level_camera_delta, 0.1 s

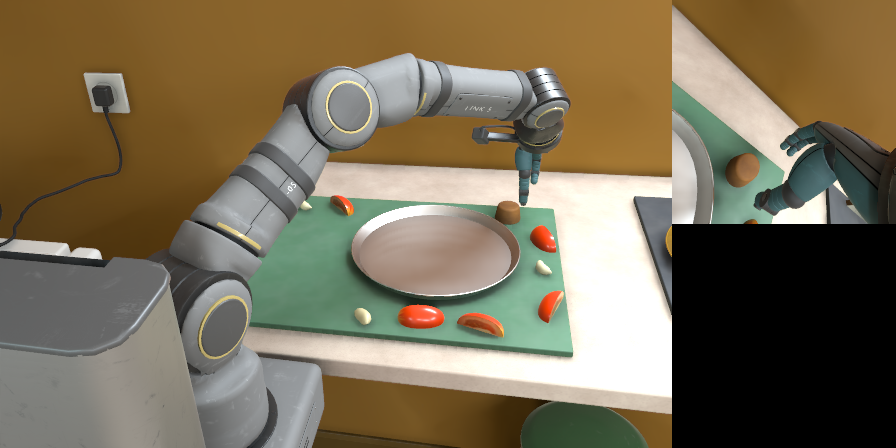R 277 509 945, 1 100 0, 34 0 94, 61, tips 13 3 104, 18 76 106, 3 76 105. Base. Camera 1461, -3 51 86, 100 5 0

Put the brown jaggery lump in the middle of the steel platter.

R487500501501470501499t500500500i500501499m500500500 B500500500
